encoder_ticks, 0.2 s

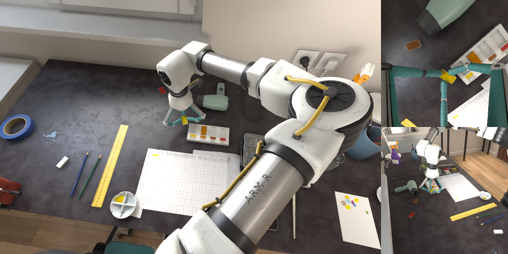R joints 118 42 -120 97 -86 70 35, 594 -183 19, 10 -6 -99, -95 -30 -8, 19, tips 0 -14 166, 16 8 167, -16 8 167. Torso joints 212. Base. Camera 172 -259 675, 52 7 -85, 13 -99 1
3392,2529,688,3153,1067,2850,2443,19,0,-14,166,16,8,167,-16,8,167,212,0,0,2048

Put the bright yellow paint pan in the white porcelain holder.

3412,2558,659,3183,1046,2852,2562,5,0,-12,165,11,6,164,-11,6,164,213,0,0,2048
